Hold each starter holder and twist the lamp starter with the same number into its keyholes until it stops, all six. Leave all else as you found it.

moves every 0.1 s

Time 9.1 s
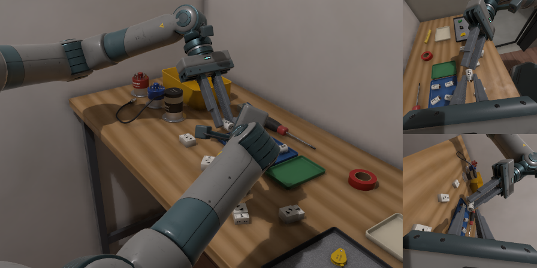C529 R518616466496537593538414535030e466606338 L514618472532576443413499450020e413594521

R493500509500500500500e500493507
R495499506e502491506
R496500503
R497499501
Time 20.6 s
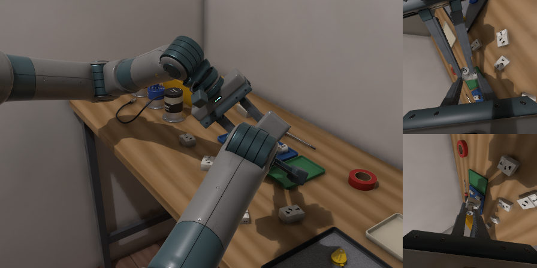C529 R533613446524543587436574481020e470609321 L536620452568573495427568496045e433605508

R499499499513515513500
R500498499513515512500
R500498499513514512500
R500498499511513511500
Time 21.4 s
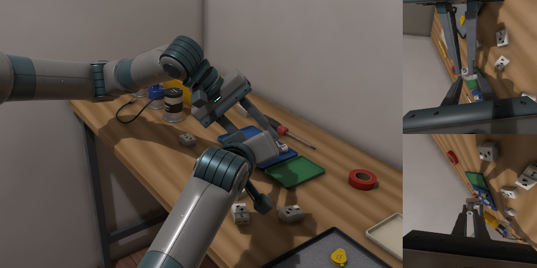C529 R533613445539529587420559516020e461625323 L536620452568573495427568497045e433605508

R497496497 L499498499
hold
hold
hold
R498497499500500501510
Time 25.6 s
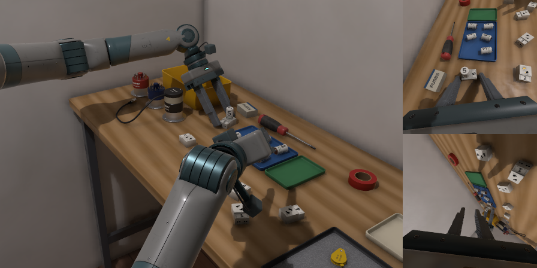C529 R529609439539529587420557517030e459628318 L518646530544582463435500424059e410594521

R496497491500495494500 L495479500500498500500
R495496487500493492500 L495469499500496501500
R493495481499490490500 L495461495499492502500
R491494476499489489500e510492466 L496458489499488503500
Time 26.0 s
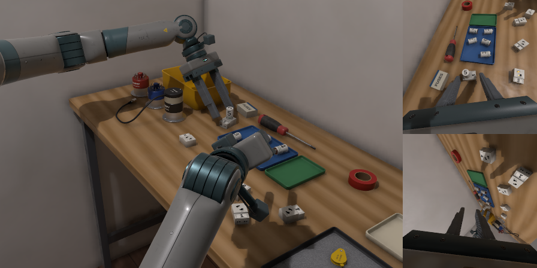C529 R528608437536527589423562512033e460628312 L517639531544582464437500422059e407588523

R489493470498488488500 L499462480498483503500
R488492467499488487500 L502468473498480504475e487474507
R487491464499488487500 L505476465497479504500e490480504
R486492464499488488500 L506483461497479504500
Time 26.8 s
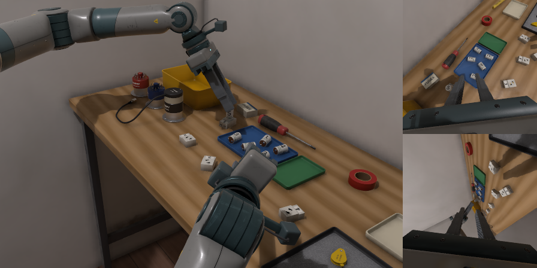C529 R520604414517523596445583490033e463624287 L521625509549586484480493402034e403576526

R490494476499488488500 L511510458502478500500
R492495480499489489500 L511513461503478499500
R494496487499491491500 L510516468504479499500
R496497491499494494500 L508517475504480499500
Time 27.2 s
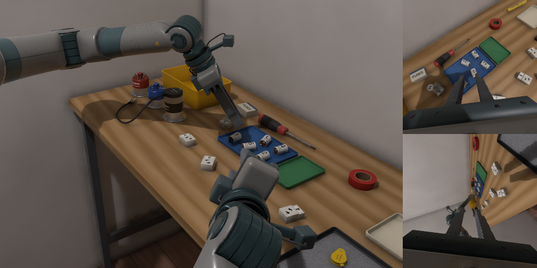C529 R517602407508523597458589483033e463623282 L525629495551586500506496400034e411589522

L506516483504483500500
L503513490503487500500
hold
L499502498
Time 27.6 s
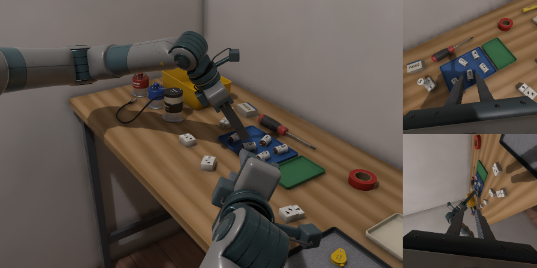C529 R517602406506523597461590481033e463622281 L527634491550586512523500403034e418597518

L498499499500499499500
hold
L499499499
hold
hold
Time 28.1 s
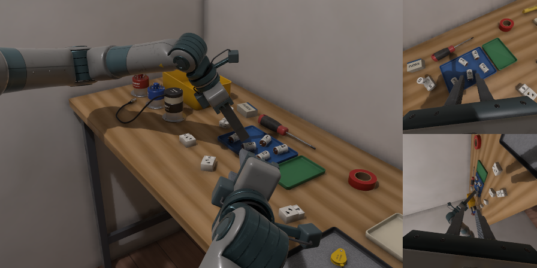C529 R517602406506523597461590481033e463622282 L527634491551585512523500403034e418598518

L500503500
L501507500500501501500
L503514501
L504519502
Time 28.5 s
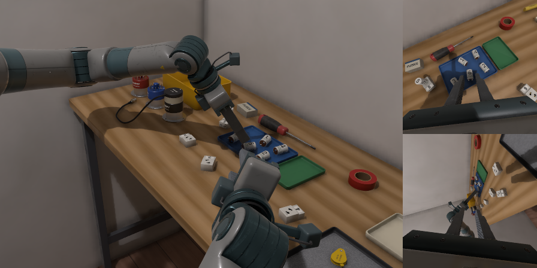C529 R517602406506523597461590481033e463622282 L527637491550586512523500403034e418599518

L504520502
L503518501
L502512500
L501509499
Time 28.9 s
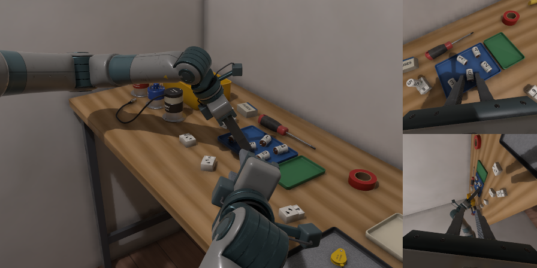C529 R517602406506523597461590481033e463622282 L529644492550586511523500403034e418601517

hold
hold
L499499500
L499499500500500500467
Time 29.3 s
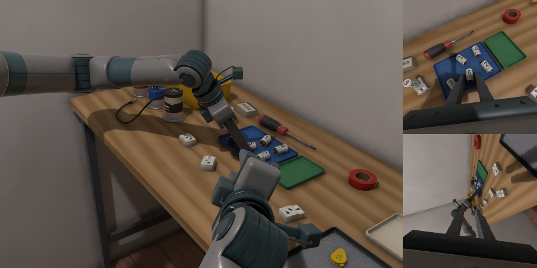C529 R517602406506523597461590481033e463622282 L529645492550586512523500403034e418602516

hold
L499498499
hold
hold
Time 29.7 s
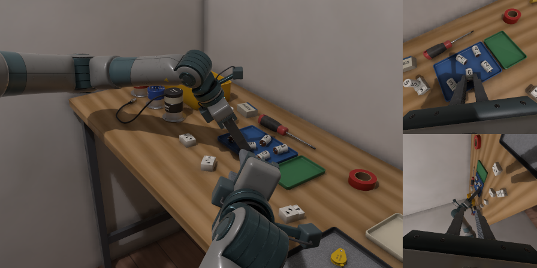C529 R517602406506523597461590481033e463622282 L529645492550586511523500403020e418602516

hold
hold
hold
R499499499500498499500 L498493498500503499500
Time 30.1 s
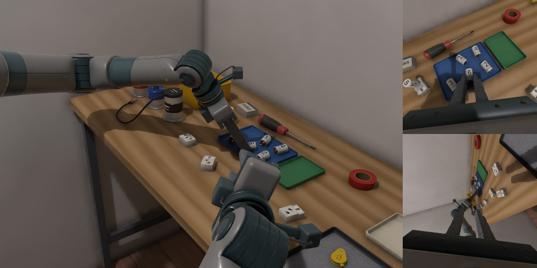C529 R517602406506523597461590481033e463622282 L529645492550586511523500403020e418602516

R499499500500497497500 L497487495501506498500
R499500501499495494500 L495478491501511496500
R499500502499493492500 L493472485500515494500
R499501503499491490500 L491469479500519492500
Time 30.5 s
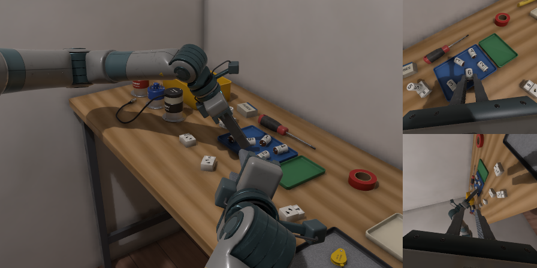C529 R517602407502524597467592478033e464621283 L528639489554584507512500401020e415598519

R500502504499490489500 L490471474500521492500
R500504506499489489500 L489474469500522491500
R500504506498489489500 L489476464499522491500
R500505508498489489500 L488478460499523491500
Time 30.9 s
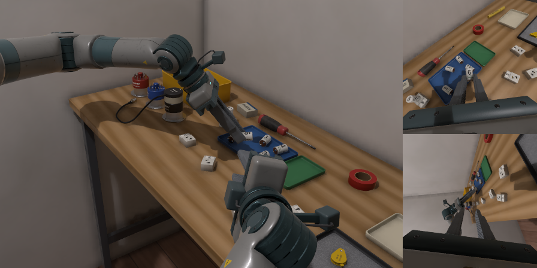C529 R517604409493525596481595474033e466619288 L525631480562578493488500401020e407588523

R500505508498489488500 L487479458500523492500
R500506509499489488500 L487482456500523492500
R500506509499489488500 L487484454500523492500
R500506510498490489500 L487486453499523491500
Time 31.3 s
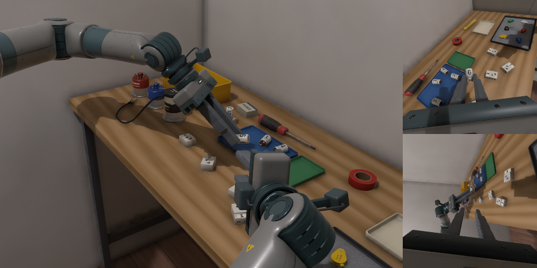C529 R518606412484528595498596471033e469615294 L521625466565572476462503407020e404581526

R500506510498490489500 L487487454500523491500
R500506510498490489500 L487489456500522491500
R499506510498489489500 L488490457500523491500
R499506510498489489500 L489491459499523491500
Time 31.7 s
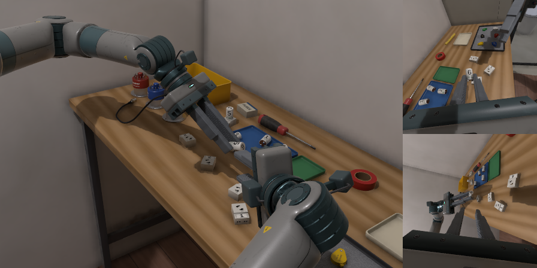C529 R518608415477533591514594470033e471611301 L517621451564565459440508420020e403580526

R498505510498489488500 L489492462500523491500
R498505510499490488500 L490493466500522491500
R497505510499490489500 L491495470500522491500
R496505511499492491500 L493496476500521492500
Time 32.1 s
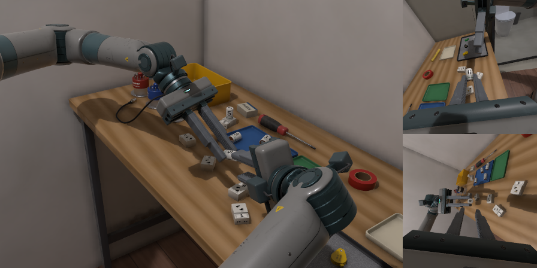C529 R518610419471538588529591471033e473606308 L514619440558559444424515436020e405586525

R495506512499494493500 L495497482500520493500
R495505512499496495500 L496497488500515495500
R495504509 L497498492500510496500
R497502505 L497498495500505498500
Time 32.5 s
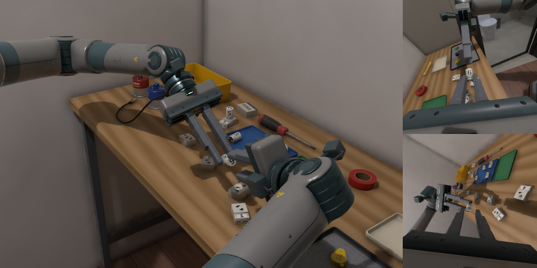C529 R517613423467541585538588472033e474603313 L513618434549555432413521455020e407592523

hold
hold
L499499500
hold
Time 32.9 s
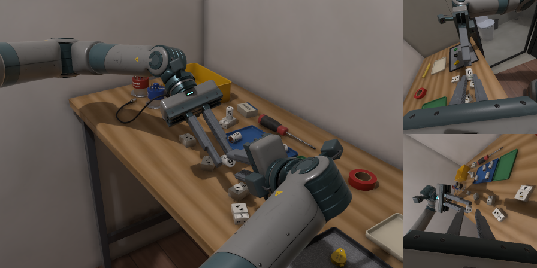C529 R516613424467541585538588472033e474603314 L512618434548555431413522456020e407593522

hold
R497499502500500501500
R496500505501501502497
R494502510
R493504513501501502500
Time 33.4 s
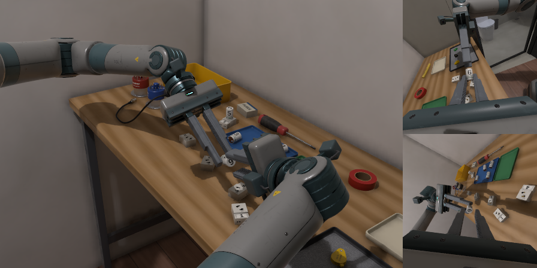C529 R516613425467540585537589472030e473604315 L512618434548555431413522456020e407593522

R492504513
R493504512501500501500
R494503509
R495503507
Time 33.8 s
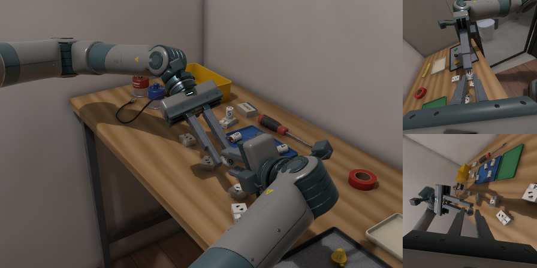C529 R514615430467539586536590473030e472605318 L512618434548555431413522456020e407593522

hold
R498500501
hold
R499499499500500500470
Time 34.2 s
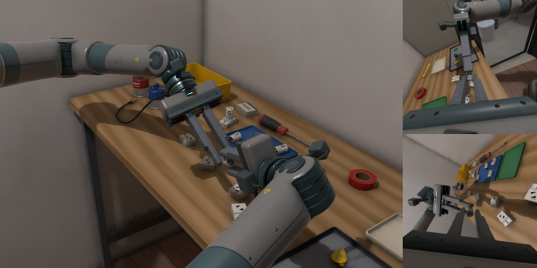C529 R513616431467539586535590473030e472606318 L512618434548555431413522456020e407593522

hold
hold
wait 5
L499500499
hold
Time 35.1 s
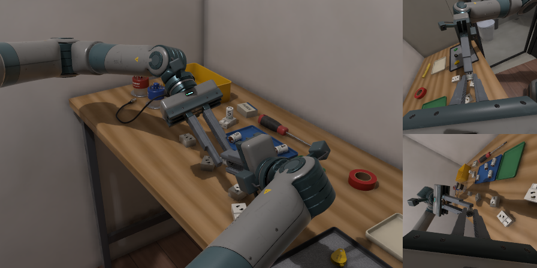C529 R513616431467539586535590473020e472606319 L512618434548554431413522456020e407593522

hold
L499499499500500500513
hold
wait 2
L498499501
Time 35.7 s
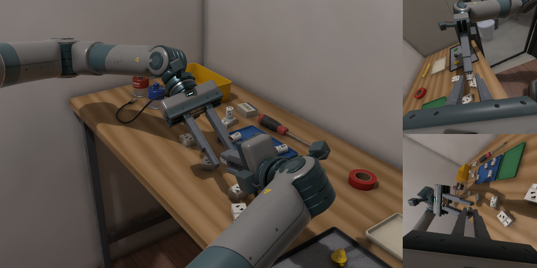C529 R513616431467539586535590473020e472605319 L513619434548554431413521456033e407593522

L497499503
L494499509
L491500516500499500500
L490503523499496502527
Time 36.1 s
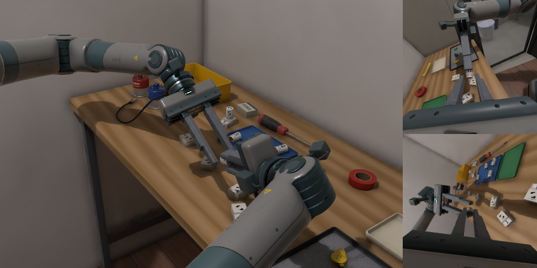C529 R513616431466539586535590473020e472605319 L511619436548554431413521456033e405590524

L492509528498493504500e479479508
L499516529496489506500e483493504
L507525525495486508500e492506500
L514531519494484509500
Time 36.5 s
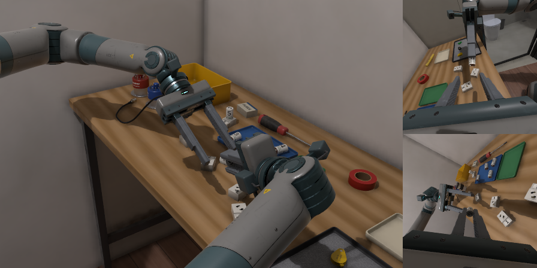C529 R513616431467539586535590473020e472605319 L510622445551555434416516448060e398585526

L518533511494484510500
R499498499 L517529506495485509500
L512522501497489506500
L506514500498492504500
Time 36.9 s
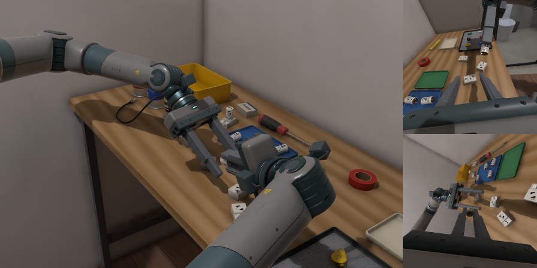C529 R513616431467539586535590473020e472605319 L517634449557557440427502432060e401590524

hold
hold
hold
hold
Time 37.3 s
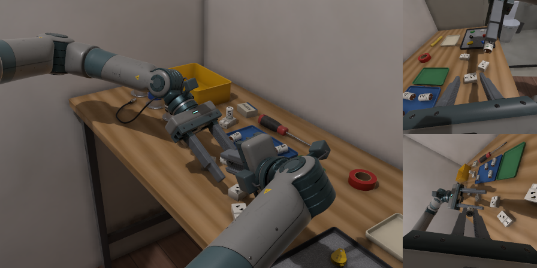C529 R513616431467539586535590473020e472605319 L517636449558557442429500429060e401591524

R499498499499500499500 L501502498
R499498498498500497500 L502505496
R499496497495499494500 L505511494
R499496495493498491500 L506516493501500500500
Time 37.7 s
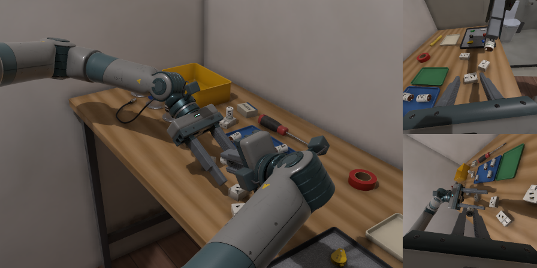C529 R513616431468543584539587470020e473604318 L519639448558557442429500430060e402594523

R499494493491497489500 L505517492
R500492492490496488500 L504516494
R500491491490496488500 L502511496
R500489490490496487500 L501507497500500500460
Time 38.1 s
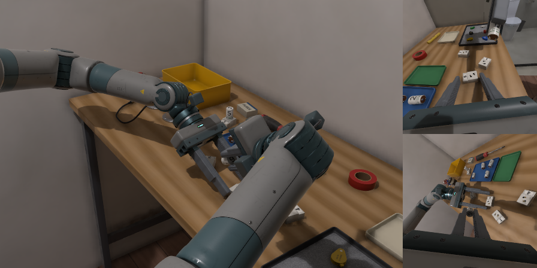C529 R514613429471556577552577463020e475597317 L520644446558558442429500430059e404600521

R500490489490497487500 L500503498500500500460
R500489488490497487500 L499500499500500500460
R501489487489497488500 L499500499500500500490
R501488487489496488500 L499500500500500500490
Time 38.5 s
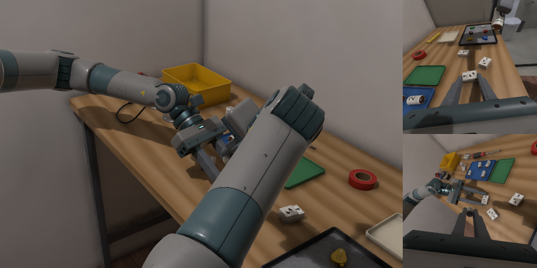C529 R514610425478569569564564456020e478589315 L521645446558557442429500430045e404601520

R502488486489496488500 L499500500500500500490
R501488486490496488500
R502488486490497487500 L499500499501500500500
R501489487490497487500e503479501 L499499499
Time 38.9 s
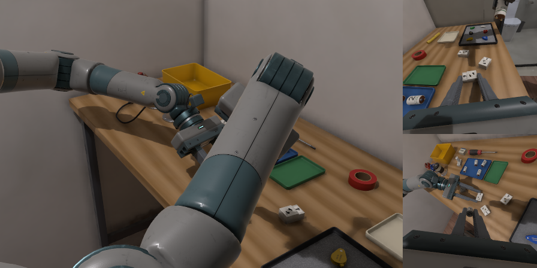C529 R515607420486580559574548452020e480581313 L521645446558557442429500430045e404602520

R501489488490497487500 L498496499
R501490488490496488500 L498490499501501500500
R501491488490496488500 L497476497503502499500
R501491489489496488500 L496462493505505498500
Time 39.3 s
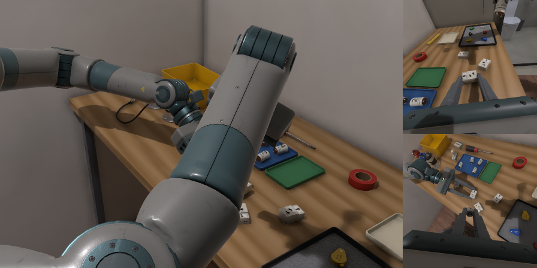C529 R516604417496587548582531451020e480574313 L520641446557558442428502431045e405600521

R500493490489497488500 L496452482509508497500
R500494492490497487500 L497450471511511497500
R501497493490497487500 L499455459514513496500
R501500495490496488500 L501464451515514495500
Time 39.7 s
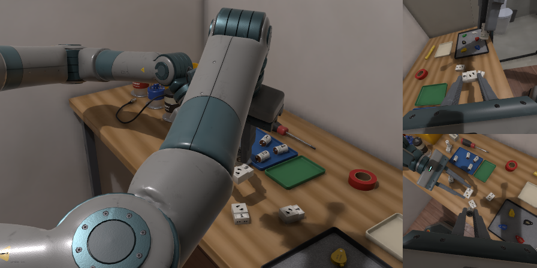C529 R516602414508592537587512451020e481567314 L520625436552564443420514441045e412597520

R502504498492497490500 L502474451515514495500
R501507500494498492500 L503482457514513495500
R501509501496499495500 L502489470511510497500
R500508501 L500494481508507498500
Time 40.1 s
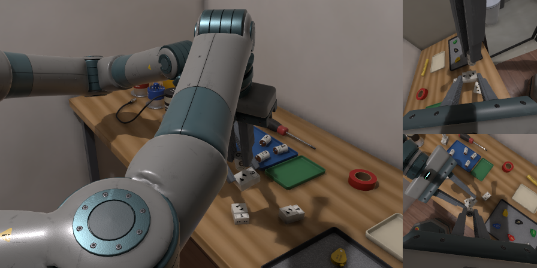C529 R517605414515594531588501453020e480564316 L521620423548570447414526456045e428602512

R500505501 L499497491504504499500
hold
R499500500
L499499499
hold
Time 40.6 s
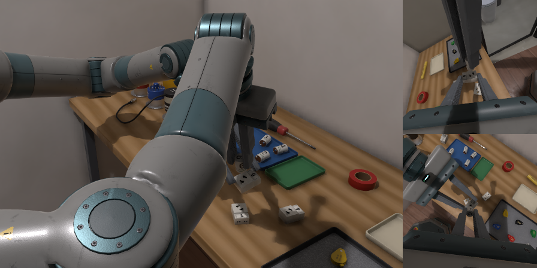C529 R518606415515594530588501453020e480565317 L521619421547571447413527459045e431603510

hold
R499503500 L499499499
R500507501501501501500
R501512502
R502514503
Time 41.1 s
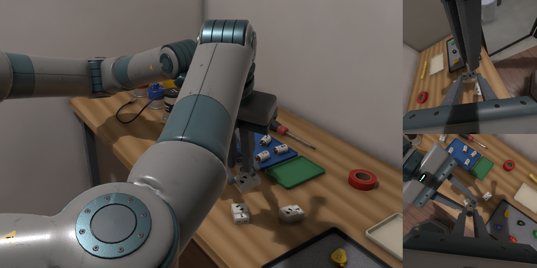C529 R518609416515594531588502453020e480566317 L521619421547571447413527459045e431603510

R502513503500501501500
R501510503
R500506502
R499504501501502500500
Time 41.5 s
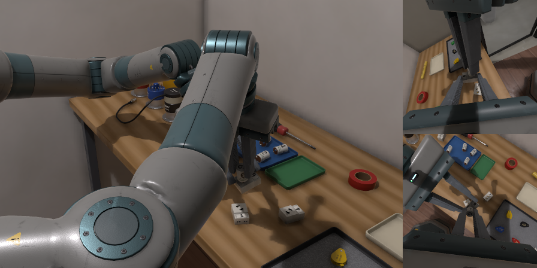C529 R519613417514594530588503452020e480569319 L521619421547571447413527459045e431603510

R500503500501504501500
R499503499501505501500
R499502500501504502500
R499501500500503501500
